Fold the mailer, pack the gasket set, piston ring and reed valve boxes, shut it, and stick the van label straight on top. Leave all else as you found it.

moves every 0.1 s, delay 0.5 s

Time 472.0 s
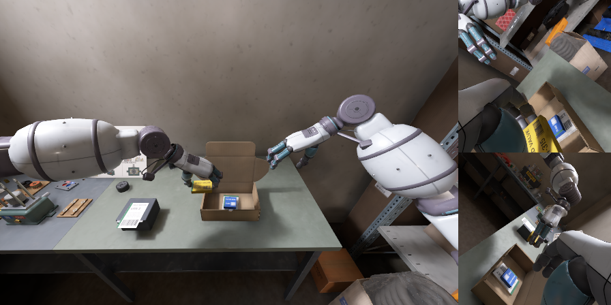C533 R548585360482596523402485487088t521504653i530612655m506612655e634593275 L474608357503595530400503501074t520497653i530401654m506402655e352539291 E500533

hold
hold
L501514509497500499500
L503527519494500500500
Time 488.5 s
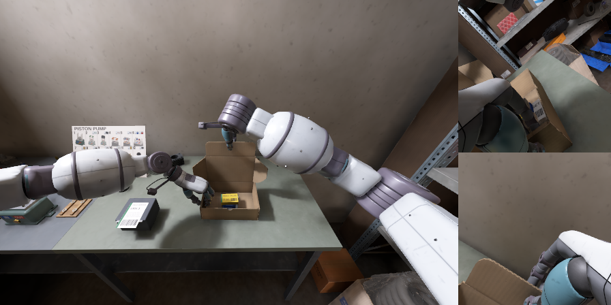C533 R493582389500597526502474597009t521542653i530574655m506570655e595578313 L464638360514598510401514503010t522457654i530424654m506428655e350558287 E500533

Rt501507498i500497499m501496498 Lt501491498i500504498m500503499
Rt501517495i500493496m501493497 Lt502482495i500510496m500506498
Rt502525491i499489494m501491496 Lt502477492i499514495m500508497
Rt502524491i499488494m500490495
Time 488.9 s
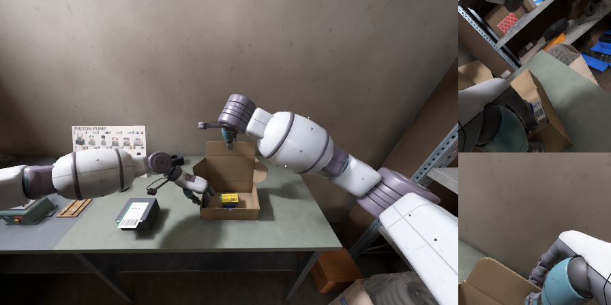C533 R493582389501597526501474597002t521545654i530568655m505566656e596578313 L464638360514598510401514503009t522457653i530428655m506427654e350558287 E500533

R500501493504500500500 Lm501508497
R500503482510500500500
R500505473514500500500
R500507471516500500500t503522492e515513487
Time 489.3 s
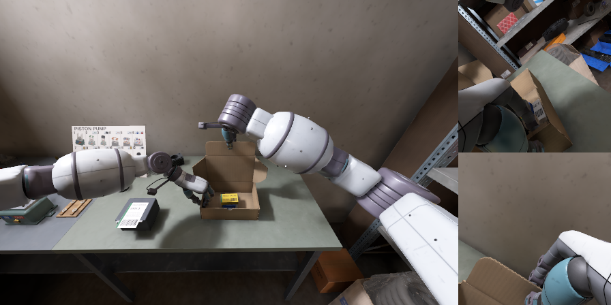C533 R493582389501597526501474597000t521547653i530566654m506566655e596578313 L464638360514598510401514503005t522454653i530429654m506428654e350558287 E500533

R500509476517501499500
R500511482518501499500
R500513486518500499500
R500514489519500500500
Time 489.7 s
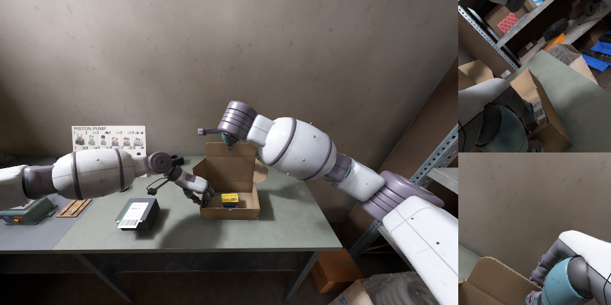C533 R493582383500593536501464593000t521548653i529566653m505565655e599581311 L464638360514598510401514503004t522454652i530429654m506429654e350558287 E500533

R501517492519500500500e509518486
R501520493519500500500e508518486
R500523495518500499500e507519486
R500525495518500499500e505522485
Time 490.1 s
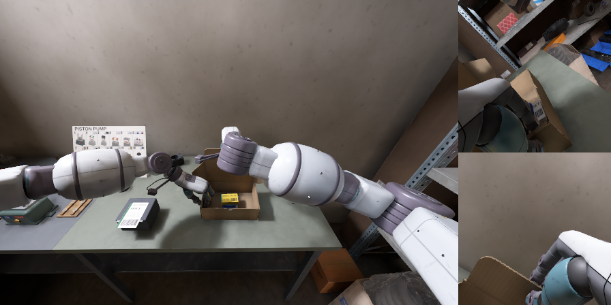C533 R493584376501581558501442581000t521548653i529566654m505566655e603586306 L464638360514598510401514503004t522454652i530429654m506429654e350558288 E500533

R500521498514500499500e503517488
R500513500507500500500
hold
R500505502
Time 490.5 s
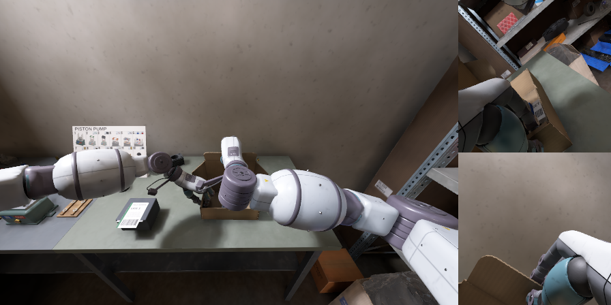C533 R493587373501563578501422563000t521550652i529567654m505567656e607593302 L464638361514598511401514503004t521454652i529429654m506429654e350558288 E500533

hold
Rt502515494i500491497m501492497
R499505503498500500500t501505498i500497499m500498499
R497506502497500500500t500499500i500501500m500501500
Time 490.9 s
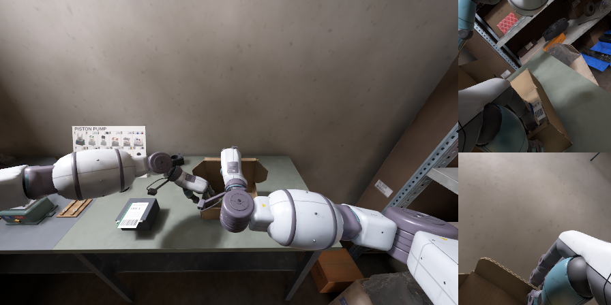C533 R493591372501552585501415552000t521549653i529567653m505567655e607597298 L464638360514598510401514503004t522454652i529429654m506429654e350558288 E500533

R497508500496500500500
R497511498495500500500i500501500m500501500
R499513497494500500500t500499500
R499514496493500500500t500496500i500502499m500502499
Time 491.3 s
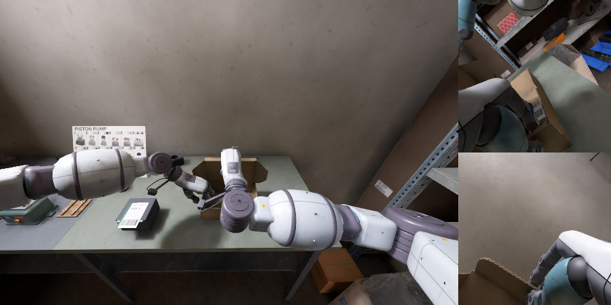C533 R493591372501553585500415553000t521548653i529567654m504567655e607597298 L464638360514598510401514503004t522454652i529429654m506429654e350558288 E500533

R499515496492500500500t501492500i500507500m501507499e499502500
R499517497490500501500t501488500i501513500m501512499e499501501
R499518499489500501500t501485500i501517500m501514498e499501500
R499518500489500500500i501519499m502514497e498502499
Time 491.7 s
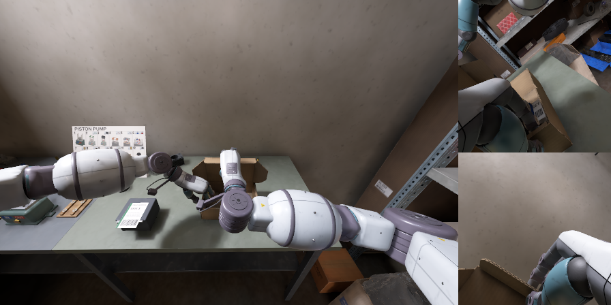C533 R492594371501557582501418557003t521547653i529570654m504571656e606598298 L464638360514598510401514503004t522454652i529429654m506429654e350558288 E500533

R499519501490500500500t500490500i501519499m503512497e499502499
R500520503491500500500t500491500i500510500m503511498
R500520506492500501500i500502501m502508499
R500518507493500500500t500495500m501503500
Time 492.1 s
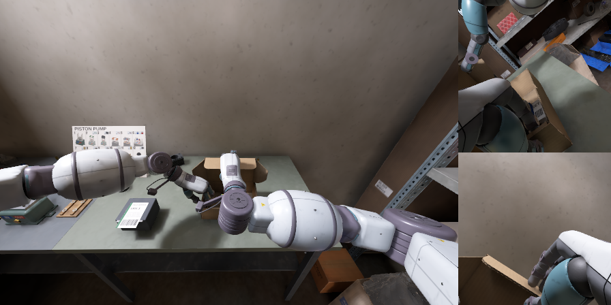C533 R492599369501566575501425566029t521535653i529583654m505585655e606599298 L464638360514598510401514503004t522454652i529429654m506429654e350558288 E500533

R500517507493500500500i500492501m499497502
R500513506494500500500i500492500m498493502
R500510504i500493500m498493502
R500507502i500495500
